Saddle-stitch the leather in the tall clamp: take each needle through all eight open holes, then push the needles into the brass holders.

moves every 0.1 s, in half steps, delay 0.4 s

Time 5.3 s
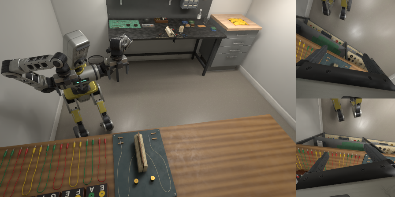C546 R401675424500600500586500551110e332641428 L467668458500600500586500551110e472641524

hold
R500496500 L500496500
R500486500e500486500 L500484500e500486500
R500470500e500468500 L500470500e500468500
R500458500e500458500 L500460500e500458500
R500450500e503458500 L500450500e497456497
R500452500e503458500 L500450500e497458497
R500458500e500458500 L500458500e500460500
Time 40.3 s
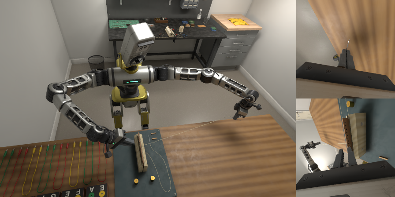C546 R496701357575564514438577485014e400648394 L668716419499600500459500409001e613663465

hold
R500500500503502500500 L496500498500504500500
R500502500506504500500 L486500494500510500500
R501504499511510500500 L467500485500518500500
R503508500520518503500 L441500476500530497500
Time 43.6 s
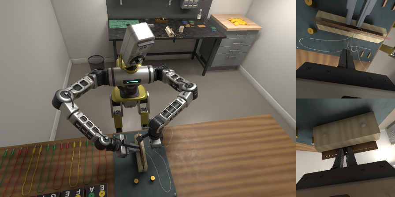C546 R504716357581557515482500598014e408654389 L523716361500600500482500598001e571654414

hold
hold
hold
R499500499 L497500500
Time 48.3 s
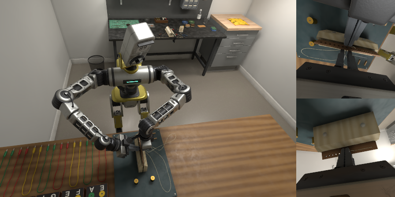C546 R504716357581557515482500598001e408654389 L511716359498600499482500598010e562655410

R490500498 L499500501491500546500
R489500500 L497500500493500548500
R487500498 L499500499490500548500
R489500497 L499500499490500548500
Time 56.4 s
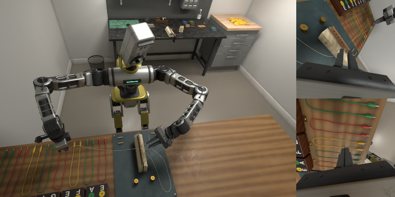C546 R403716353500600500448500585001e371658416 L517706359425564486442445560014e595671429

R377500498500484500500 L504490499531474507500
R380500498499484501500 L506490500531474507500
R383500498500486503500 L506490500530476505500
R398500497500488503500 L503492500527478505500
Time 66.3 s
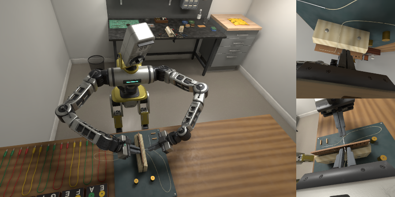C546 R505716354575564514518500402011e404679388 L519716357419557485518500402001e593664427

hold
hold
hold
L500500500500500500510
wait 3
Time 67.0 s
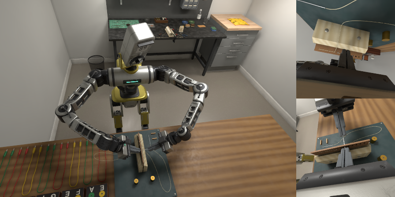C546 R505716354575564514518500402001e404680388 L519716357419557485518500402001e593663427

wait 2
L500500500500500497500
L500500500502500493500
L496500498502500484500
L493502498505500473500
L489502500507500463500
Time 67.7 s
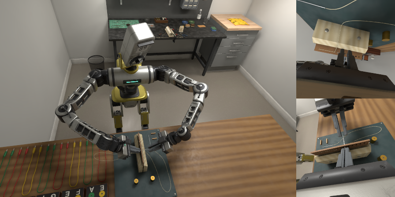C546 R505716354575564514518500402001e404680388 L519716357419557485518500402010e593663427

L489500500510500455500
L487500498510500449500
L487500495509500448500e416442472
L489500497510500447500e419464472
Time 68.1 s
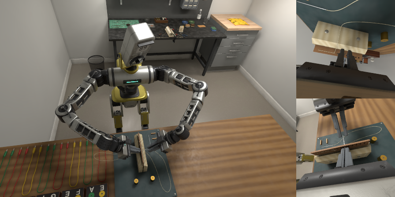C546 R505716354575564514518500402001e404679388 L518716357427567486518500402010e590658425

L489500497510500447500e417482471
L486500497509500454500e420490473
L487500498507500461500e424492481
L492500500505500470500e440498485
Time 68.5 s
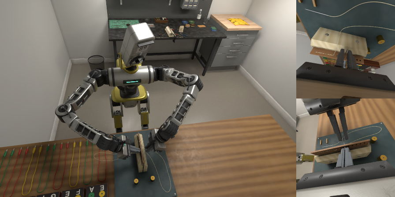C546 R505716354575564514518500402001e404679388 L515716356456589492518500402010e574643420

L494500500503500480500
L497502500502500490500
hold
hold
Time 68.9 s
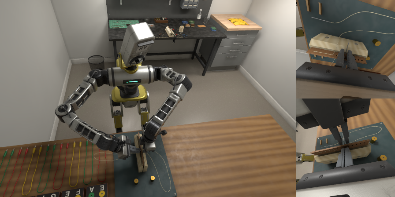C546 R505716354575564514518500402001e404679388 L513716356490599498518500402010e556640414

L500500500500500500489
hold
hold
L500500500
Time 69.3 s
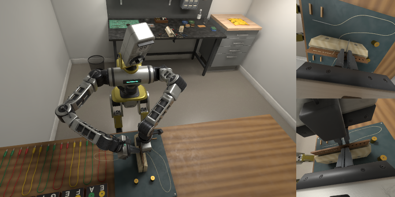C546 R505716354575564514518500402001e404679388 L512716356500600500518500402010e551640413

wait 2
R499500499500500500513
hold
R500500500
hold
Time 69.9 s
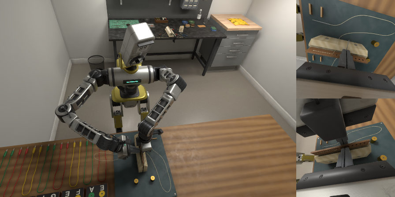C546 R505716354575564514518500402001e404679388 L512716356500600500518500402001e551640413

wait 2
L507500502
L520500503
L538500505
R497496500 L556500510e556504510
R490490498 L574500518500502500500e577508518
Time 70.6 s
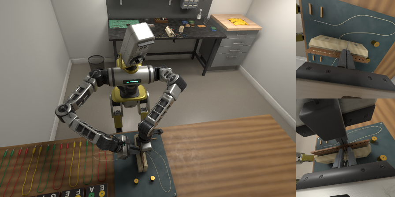C546 R505716354575564514518500402014e404679388 L512716356500600500518500402001e551640413

R486486497 L590500525500506500500e581502528
R484484498503502500500 L602500533500510500500e592506540
R487484498510508502500 L613500542500512500500e597508551
R492486497517514503500 L620500546503516500500e600520560
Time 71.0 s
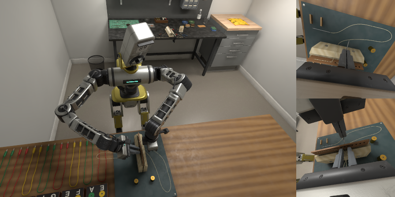C546 R504715354575564514518500402014e404679388 L522716358500600500518500402001e558640415

R494488497524522505500 L622498545501516499500e593524567
R494490497531526507500 L622500545500516500500e583524570
R496490498534528507500 L620500546500516500500e577532573
R496488498534528507500 L620500546501516499500
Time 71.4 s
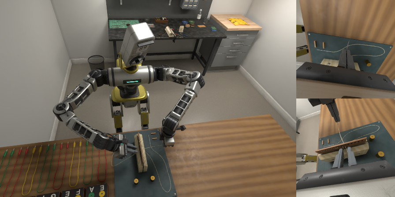C546 R501712354575564514514505401014e402678389 L545716365500600500510500401001e578641424

R496490498532528505500 L623502546501516499500
R494490497532528505500 L620500546500516500500e547538571
R496488498534528507500 L620500546500516500500
R496488498534528507500 L622500545501516499500
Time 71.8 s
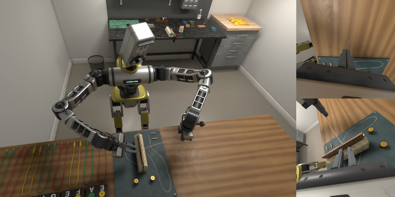C546 R500709353575564514493528404014e401675389 L572716375499600500497500400001e598647439

R494490497534528507500e497480503 L622500545500516497500
R494490497534528507500 L620500546499516499500
R497490497534528507500 L620500546500516500500
R497490497534528507500 L622500545501516499500
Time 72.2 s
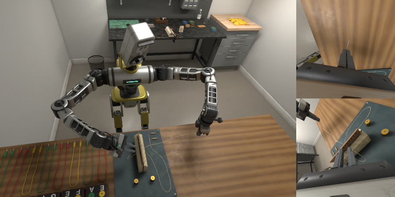C546 R499707353575564514472551418014e401672389 L599716386499600500485500401001e609655455

R494488497531530507500 L622502545501516499500
R494488497531528507500 L619500545500516500500
R494490497534528507500 L618500543500516500500
R496492498531526507500 L604500537500514497500
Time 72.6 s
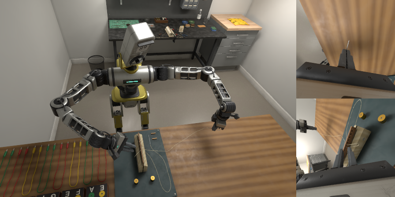C546 R498705352575564515454567442014e400668389 L626716396499600500473500404001e613660466

R496492498524522505500 L583500529500510497500
R499492499518516502500 L562498522500506497500
R499496499513510502500 L542500513
R499498499507504502500 L524500505
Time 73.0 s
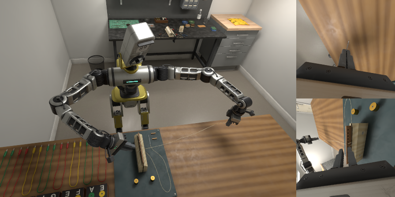C546 R497702351575564514441575472014e400665390 L652716406499600500462500407001e613663467

R500500500
L503500500
hold
hold
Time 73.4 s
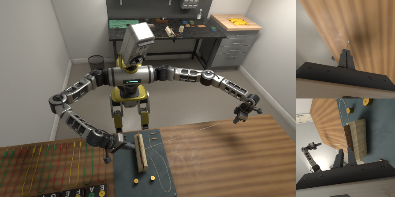C546 R496701351575564514437577488014e400664390 L664716410500600500459500409001e612663460

hold
R500500500503504500500 L492500497500506500500
R500502500507508502500 L478500491500514500500e504488516
R501506501516514502500 L458500482500524500500e503490530
R503508500524520502500 L436500473500536500500e506498536
R504510499531526504500 L412498465500548500500e506498533
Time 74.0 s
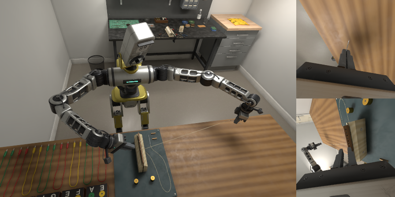C546 R496701351575564514437577488014e400664390 L665716410500600500459500409001e612663459

R504512499535528505500 L397498457500558500500e502494523
R504514499537530504500 L388500454500562500500
R504514499539530504500 L384500453501562501500
R504514499539530504500 L383498451500564503500
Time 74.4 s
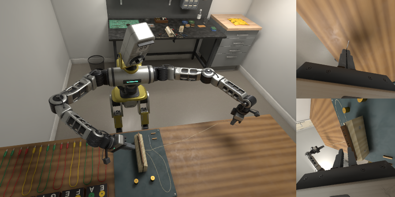C546 R497702351576564514435576504014e400664390 L656716407500600500443500418001e613662464

R504514499538530505500 L383498451500564503500
R504514499538530505500e506488500 L384500453499564501500
R504512499538530505500e506490500 L384500453500564500500e484480454
R504512499538530505500e504498499 L385500451501564501500e478476444
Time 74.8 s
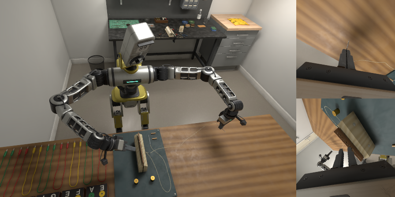C546 R498705351577562515438568539014e401663390 L632716397501600500413501451001e613661466

R503514500539530504500e506498497 L385498451501562501500
R503514500539528504500 L384500453499562501500
R504512499538528505500 L385500454499562501500
R504514499538528505500 L385500454500564500500
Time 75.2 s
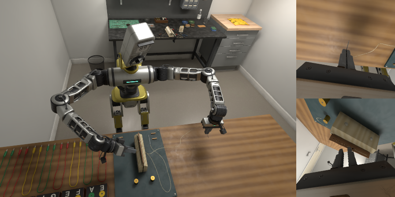C546 R499708351578561515448549570014e402662389 L606716386501600500400501499001e610658458

R504514499537526504500 L385498451500564500500
R508514500528520504500 L385498451500562503500e441492426
R514512503518514502500 L387500453500562503500e434492430
R518510505510508502500 L387500453500562500500
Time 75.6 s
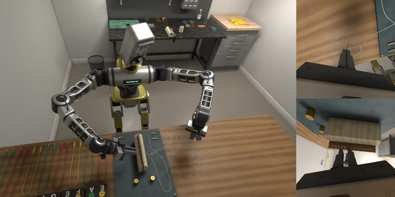C546 R500711351579559515465523591014e403662389 L580716376501600500411500545001e603654444

R517512503 L388500454500560500500
R516508502 L395500461499552501500
R513506502 L406500467499538501500
L423502476499520501500
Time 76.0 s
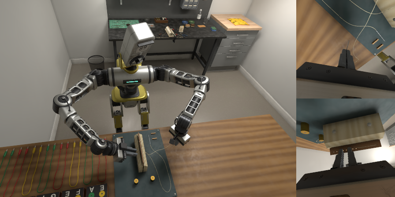C546 R502714351581557515481501598014e406662388 L552715364500600500448500585001e586653424

L440504485500508500500
L458502490
L469500493
L483500497
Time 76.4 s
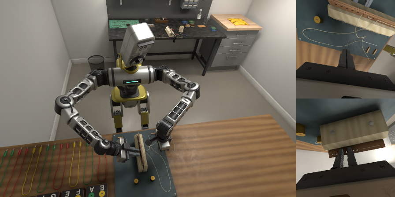C546 R505716351580558515481500598014e408663387 L532715357500600500478500598001e574654415

hold
hold
hold
hold
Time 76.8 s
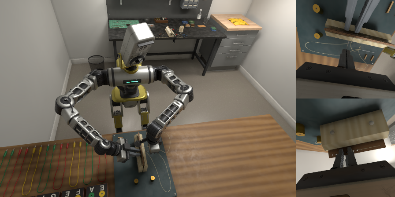C546 R505716351580558515481500598014e408663387 L521716354500600501482500598001e565655411

L497502500
L494502500
L490500498499500499500
L490500498
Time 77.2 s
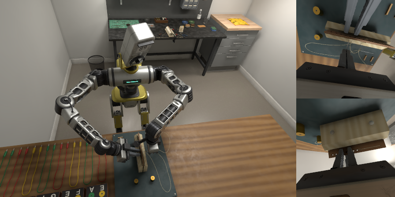C546 R505716351580558515481500598014e408663387 L520716354500600500482500598001e564655411

L490500498
L490500498
L490500498
L490500498
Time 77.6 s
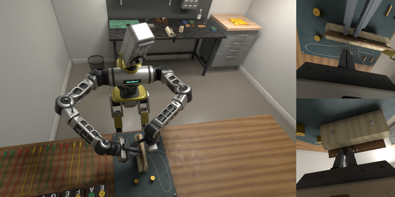C546 R505716351580558515481500598014e408663387 L519716354501600500482500598001e564655410

L490500498
L490500498
L490500498
L490500498
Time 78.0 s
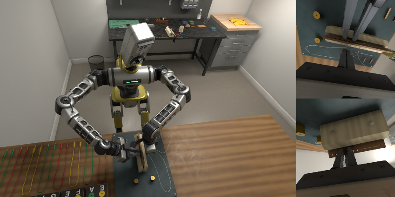C546 R505716351580558515481500598014e408663387 L517716354501600500482500598001e562656410

L490500498
L490500498
L492500497
L493500498
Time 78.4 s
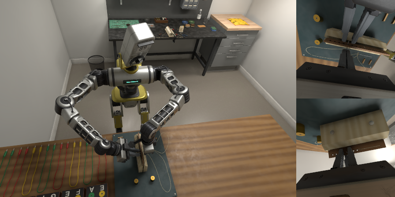C546 R505716351580558515481500598014e408663387 L515716353501600500482500598001e560656409

L494500500
hold
hold
hold
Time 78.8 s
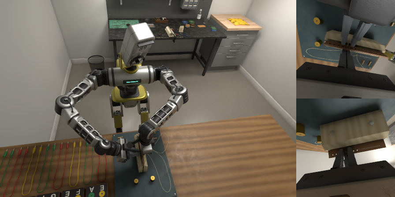C546 R505716351580558515481500598014e408663387 L513716353501600500482500598001e558656409

hold
hold
hold
R500500500500500500486
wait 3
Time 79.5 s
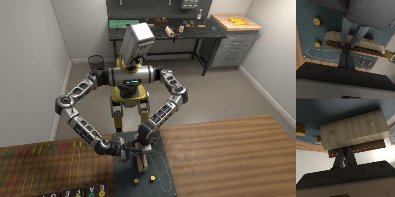C546 R505716351580558515481500598014e408663387 L512716353501600500482500598001e557656409

hold
hold
hold
L500500500500500500510
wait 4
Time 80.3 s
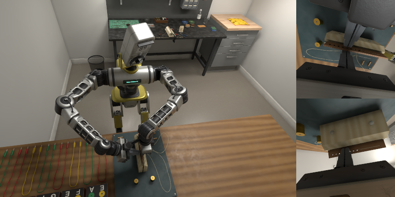C546 R505716351580558515481500598001e408663387 L512716353501600500482501598001e557656409

hold
hold
R499500501 L500500500500500506500
R494500500 L500500500498500510500
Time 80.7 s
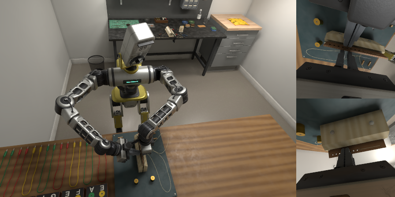C546 R505716351580558515481500598001e408663387 L512716353501600500482501598010e557656409

R492500497 L501500501495500518500
R490500498 L500500500495500527500
R490500498 L501500499495500538500
R490500498 L500500500493500545500e571526526
R489500497 L500500500491500549500
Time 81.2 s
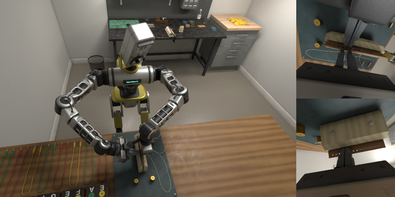C546 R505716351580558515481500598001e407663387 L512716353497600499482500598010e559656409

R487500498 L497500500490500551500
R489500497 L499500499490500548500
R490500498 L499500499491500546500
R490500498 L500500500492500541500
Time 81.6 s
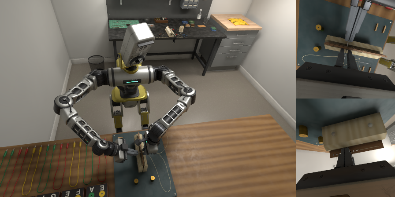C546 R502716351580558515481500598001e406663388 L512716353466594494482500598010e576663415

R489500500 L500500500495500532500
R490500498 L497498500496500523500
R493500498 L499500499498500513500
L500500500500500506500
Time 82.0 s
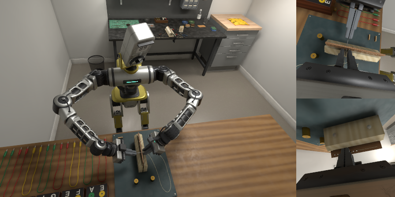C546 R500716350580558515482500598001e404663388 L512716353438578488482500598010e585672419

hold
R500500500
hold
L500500500500500500489
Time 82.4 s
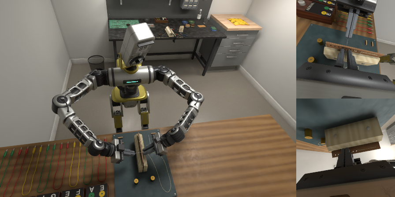C546 R498716350580558515481500598001e403663389 L512716353425565486481500598010e589679423

hold
hold
hold
hold
hold
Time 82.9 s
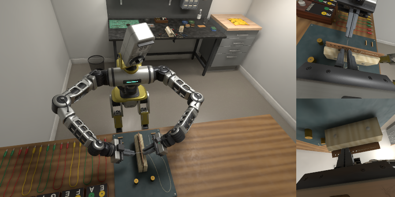C546 R498716350580558515481500598001e403663389 L512716353425564486481500598009e589680423

R500500500500500500510
hold
hold
hold
hold
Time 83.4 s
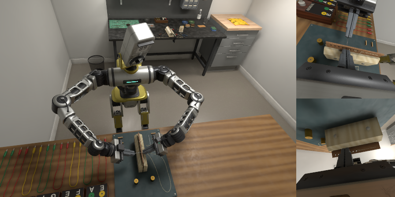C546 R498716350580558515482500598002e403663389 L512716353425564486481500598001e589680423

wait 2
R500500500498500507500
R504502502497500517500
R508500503496500525500
R510500502495500535500
R511502500490500545500
R513502502490500551500e578438501
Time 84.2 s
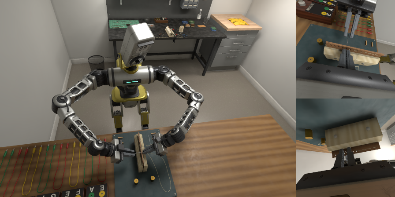C546 R498716350579559515482500598011e404662389 L512716353425564486481500598001e589680423

R513500502490500553500e582454503
R513500502490500553500e585470503
R513500502488500552500e588480506
R513498502490500548500e589484510
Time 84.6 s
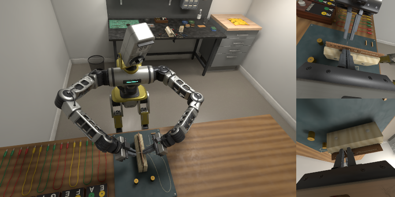C546 R500716350561578512481500598011e414650388 L512716353425564486481500598001e589680423

R511500503493500539500e579494511
R508502503495500530500e558504506
R506502500497500520500e537508504
R503500500498500510500
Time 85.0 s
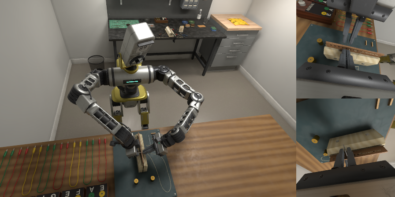C546 R503716351525597505481500598011e433643389 L512716353425564486481500598001e589680423

hold
hold
hold
hold
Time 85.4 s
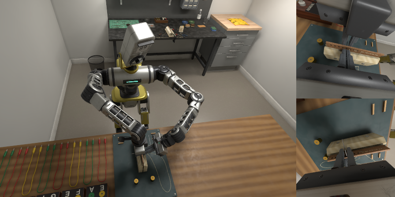C546 R505716351502600501481500598011e446643390 L512716353425564486481500598001e589680423

R500500500500500500489
hold
hold
hold
hold
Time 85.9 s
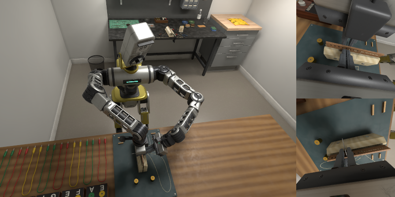C546 R505716351500600500481500598011e447643391 L512716353425564486481500598001e589680423

hold
L500500500500500500513
hold
hold
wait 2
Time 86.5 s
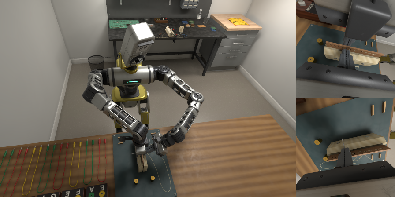C546 R505716351500600500481500598001e447643391 L512716353425564486481500598002e589680423

hold
R494500500
R483500497
R463500493 L501498501
R444500490 L504496502
R427500489500498500500e431498494 L507490502
R411500490500496500500e412504494 L513486502
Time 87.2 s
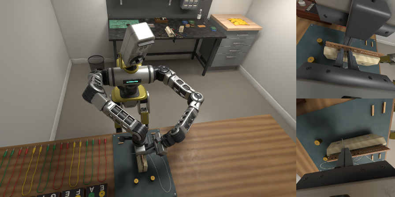C546 R503716351500600500481500598001e446642390 L512716353425564486481500598014e589680423

R397500493500492500500e402500501 L516484502503496500500
R384498496500486500500e389508508 L513484502510492502500
R374500498500484500500e386514516 L510486502517486503500
R371502497501484501500e390520523 L506488500524478505500
